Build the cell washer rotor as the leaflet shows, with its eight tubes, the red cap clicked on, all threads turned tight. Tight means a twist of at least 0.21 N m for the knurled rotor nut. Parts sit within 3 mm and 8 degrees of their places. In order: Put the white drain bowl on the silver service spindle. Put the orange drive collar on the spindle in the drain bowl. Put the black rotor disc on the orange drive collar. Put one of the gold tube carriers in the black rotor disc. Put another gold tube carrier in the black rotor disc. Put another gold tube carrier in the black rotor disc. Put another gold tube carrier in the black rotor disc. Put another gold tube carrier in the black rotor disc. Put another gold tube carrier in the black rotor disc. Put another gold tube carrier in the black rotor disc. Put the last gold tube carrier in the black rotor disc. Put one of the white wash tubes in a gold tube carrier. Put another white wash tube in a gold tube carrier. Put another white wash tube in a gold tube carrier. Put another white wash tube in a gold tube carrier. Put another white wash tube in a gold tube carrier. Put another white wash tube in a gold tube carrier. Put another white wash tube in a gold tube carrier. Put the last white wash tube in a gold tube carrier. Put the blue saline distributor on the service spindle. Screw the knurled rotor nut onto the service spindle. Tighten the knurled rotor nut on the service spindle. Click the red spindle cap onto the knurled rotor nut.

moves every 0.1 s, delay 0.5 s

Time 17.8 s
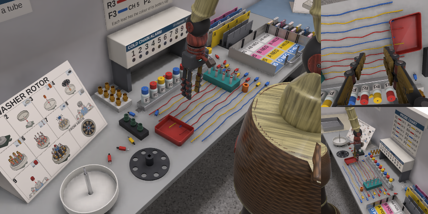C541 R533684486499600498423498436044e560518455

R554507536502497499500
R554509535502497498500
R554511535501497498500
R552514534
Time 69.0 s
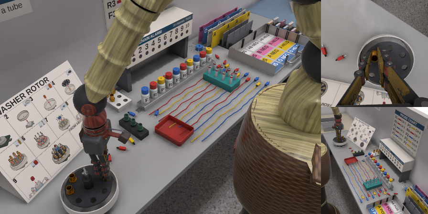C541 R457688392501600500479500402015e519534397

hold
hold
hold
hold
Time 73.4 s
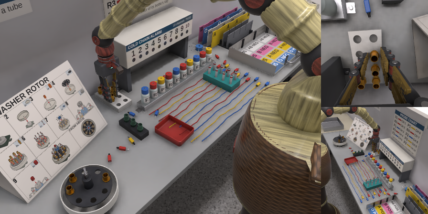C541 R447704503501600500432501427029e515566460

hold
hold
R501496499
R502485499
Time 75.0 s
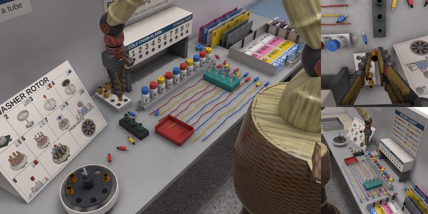C541 R460681480500600501431500427015e524538447

R499494431
R498496431
R498497432498501500500
R496498432
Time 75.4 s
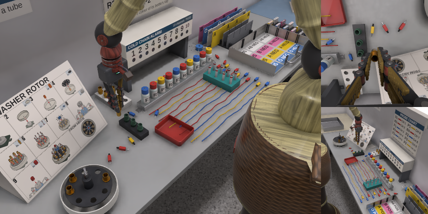C541 R461677452501600501430501428015e526528432

R496499432
R496501434
R495502438
R495504449
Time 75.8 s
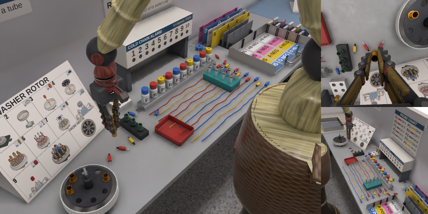C541 R461675424501600501430501429015e527524416

R497505463
R499506477499501500500
R499505486
R500504493
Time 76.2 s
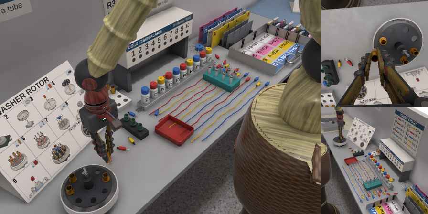C541 R459675397501600501429501429015e526524402

R501504498
R502502500
hold
hold
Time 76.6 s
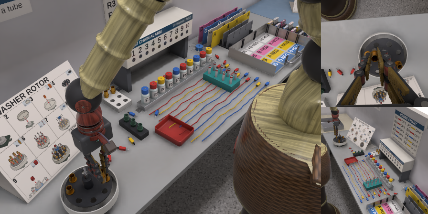C541 R457678382501600500429501430015e524527393

R503507500
R503515499
R503518499
R501512499500498501500
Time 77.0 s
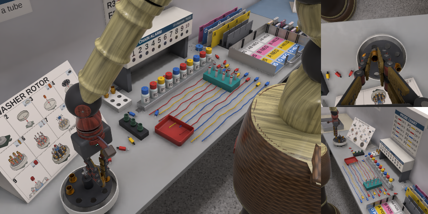C541 R457680381501600500429501430015e522529392

R503507500499492501500
R502502501499485501500
R502500501500481500500
R502501501500479500500
R502501500500479500500
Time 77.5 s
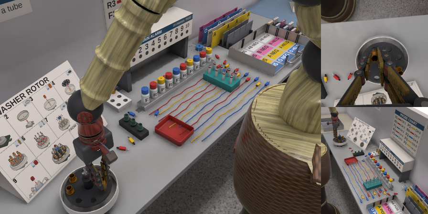C541 R457685381501600500429501430015e520532391

R502502500500480500500
R501502500500480500500
R501500501500481500500
R502498501500488500500
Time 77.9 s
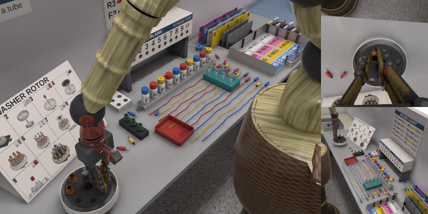C541 R457687381501600499442500418015e520533391

R502498501
hold
hold
R501505501
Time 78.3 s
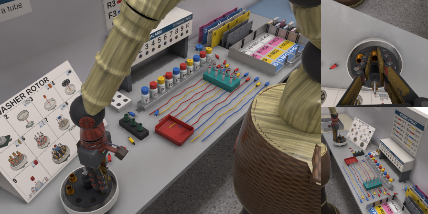C541 R457688381501600500469500405015e519534391

R501511501
R502513501
R501509501500500501510
R501503501500500501508
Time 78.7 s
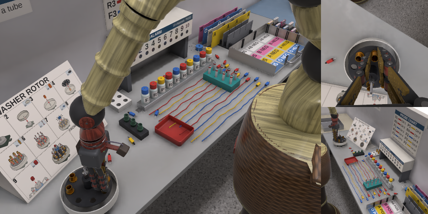C541 R458688381501600500479500402015e519534391

hold
hold
hold
hold
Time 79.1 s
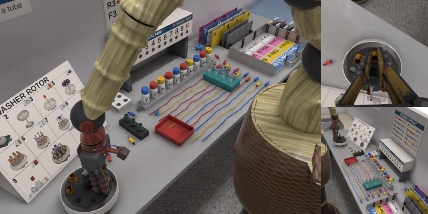C541 R458693381501600500479500402015e517537391

R502496501
R504487501
R508478505500500500506
R517477519500501500500
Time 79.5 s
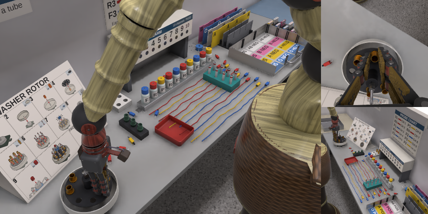C541 R458694381501600500479500402022e517538391

R525484537500502500500
R522491553500504500500
R512495561500505499500
R503497565500506499500
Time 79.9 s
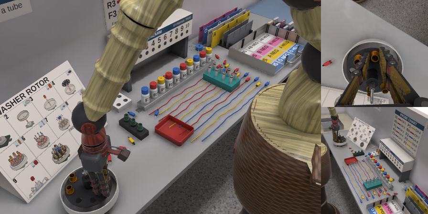C541 R458692381501600500479500402023e518537391

R498498565501507499500
R496498565501508500500
R495498565501509500500
R494499565501509500500
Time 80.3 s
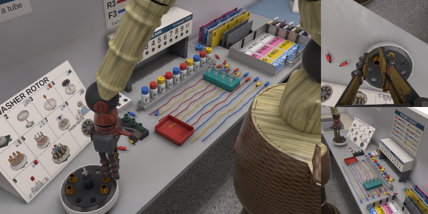C541 R465686394500600499476500403023e524529399

R492500565501509500500
R491501565502509500500
R490501565502510500500
R490502564501510500500
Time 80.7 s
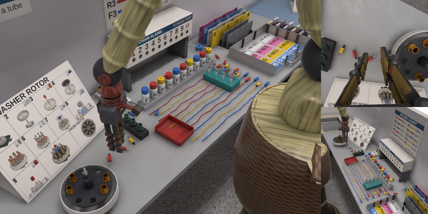C541 R465685421501600499467499406029e524529414

R488502564501509500500
R488503564501509500500
R488503564501509501500
R488504564501508501500
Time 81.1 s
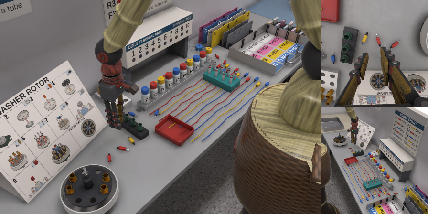C541 R461686447501600499455499411029e523533429

R487504563501507500500
R486506562502506500500
R486507560502506501500
R489510552501504501500
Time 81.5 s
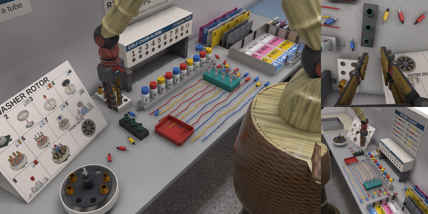C541 R456687473502600499443500418029e521541443

R491511540501502501500
R495511522
R497509508
R499504500
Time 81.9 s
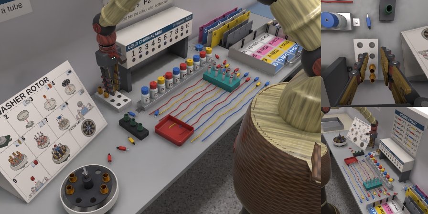C541 R450690500502600499435500424029e519553457

R501501498
hold
hold
hold
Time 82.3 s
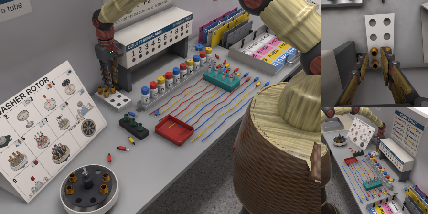C541 R446695517501600499432500427029e517567466

hold
R500498497
R500498496
hold
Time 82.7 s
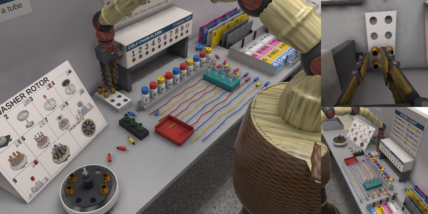C541 R446696518501600500432500427029e517568466

hold
hold
R502505499
R502512500
R502517499
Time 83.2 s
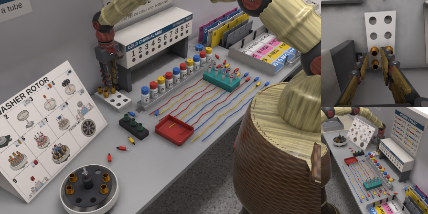C541 R446697517501600500432500427029e517568466

R501514499500500500479
R501508498
hold
hold
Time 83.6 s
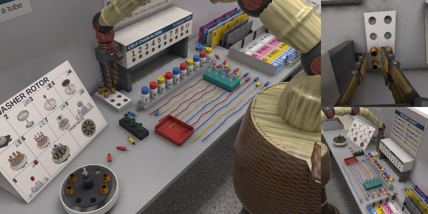C541 R446698517501600500432500427029e517569466

hold
hold
hold
hold
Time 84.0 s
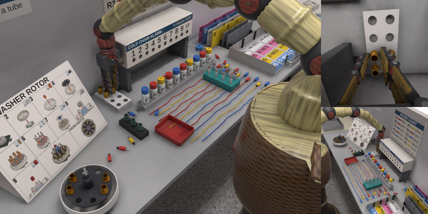C541 R446704517501600499432500427029e516574467

R501498499
hold
R501496499
R501485499
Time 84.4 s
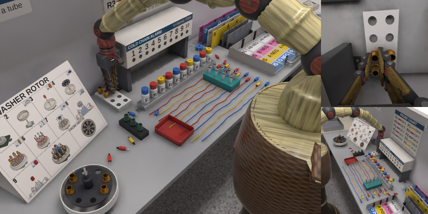C541 R446704517501600499432500427016e516574467

R501472498
R500460494
R499456486
R495455473
R492456459
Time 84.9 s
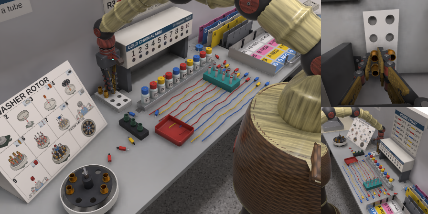C541 R446703517501600499432500427015e516574467

R490463447500501499500
R489470441
R489477440
R489482442
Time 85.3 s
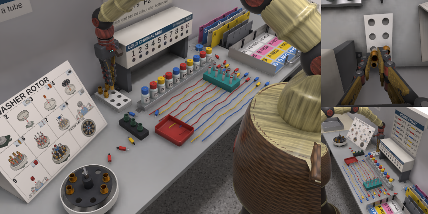C541 R445690515500600500432500427015e518562464

R491487444
R491489445499501500500
R491490442
R491492438
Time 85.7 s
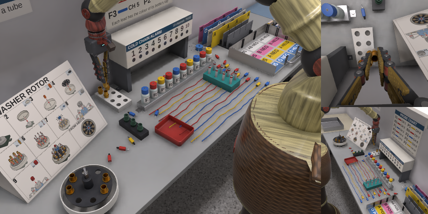C541 R442675496501600501431501427015e518547452

R492494435
R492495435
R493497435499501500500
R493499436
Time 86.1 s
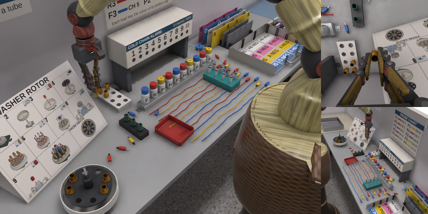C541 R437669472501600501431501428015e517539439

R495500436
R495501436
R497503435499501501500
R499504435
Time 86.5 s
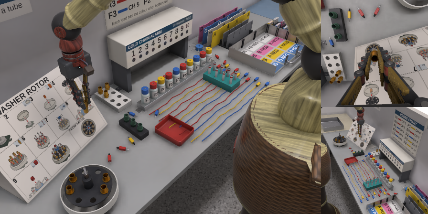C541 R433667446501600501431501428015e516535425

R501506436
R504508437
R509511441
R514513447
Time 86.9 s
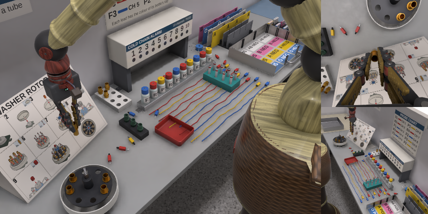C541 R430668419502600501430502429015e514535411

R517512461
R518510476
R516507489
R514505496
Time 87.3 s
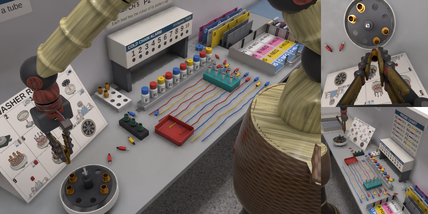C541 R430671392501600501429501429015e513537398

R507503498499501500500
R504504499
hold
hold
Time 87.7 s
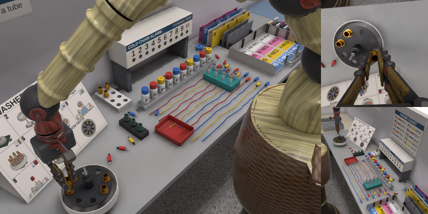C541 R436677374501600501429501429015e514538388

hold
hold
hold
hold
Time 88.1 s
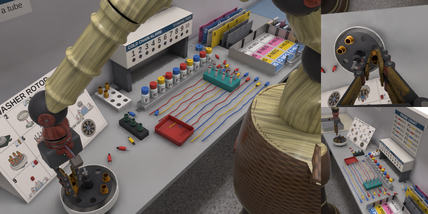C541 R439679373501600500429501430015e514538388

R502498502
R502498503
hold
R502498501
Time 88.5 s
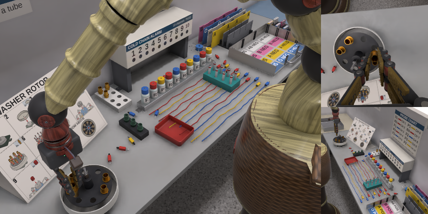C541 R439680373501600500429501430015e514538388

hold
hold
R502507499
R502515499
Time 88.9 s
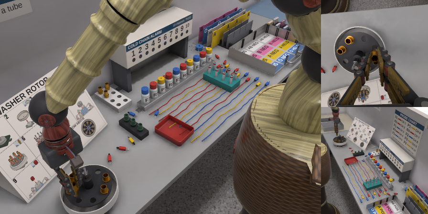C541 R439680374501600500429501430015e515538388

R503519499
R501513499500498501500
R502507500500492500500
R501501500500485501500
R501498501499481501500
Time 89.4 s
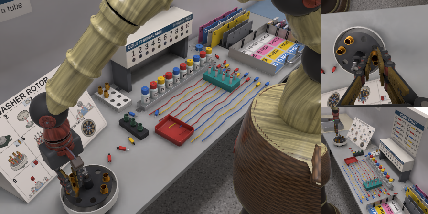C541 R439682373501600500429501430015e514538388

R501499501500480500500
R501499501500480500500
R501500500500480500500
R501500500500480500500
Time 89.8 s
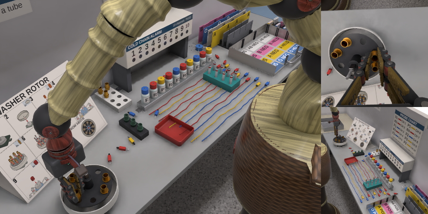C541 R439688373501600500434501425015e512543387

R501499501500481500500
R502498501500488500500
R502498501
hold
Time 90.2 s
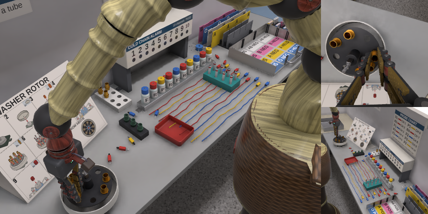C541 R439688373501600500458500409015e512543387

hold
R502505500
R502511500
R503513500
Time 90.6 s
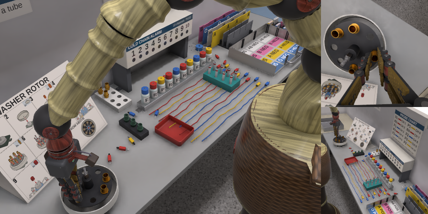C541 R439688373501600500479500402015e512543387

R501509500500499501510
R502503500500499501508
hold
Re492504500
R501499501
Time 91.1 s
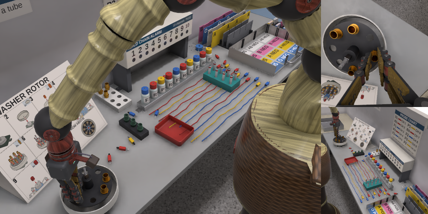C541 R440691373502600500479500402015e511545387

hold
R501496501
R500485501
R496472503499501500506
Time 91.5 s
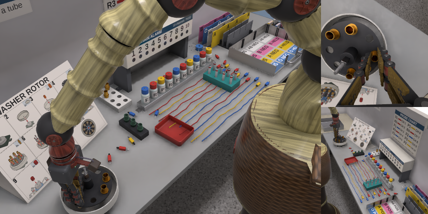C541 R440694373501600500480500402015e510547386

R487460511
R480456522500502500500
R479457536501503500500
R484462548500504499500
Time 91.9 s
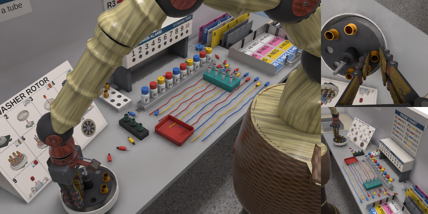C541 R439694373501600500480500402023e510546386

R490467556500505499500
R495471561500506500500
R499476563501507500500
R501480563501507500500
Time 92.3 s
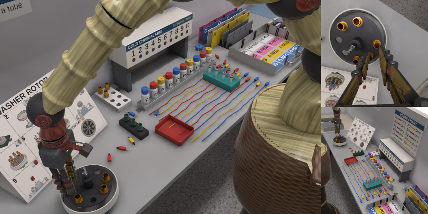C541 R434680377500600499478500402026e512540390

R503484564501507500500
R503487565501508500500
R505490566501508500500
R507493566501508500500
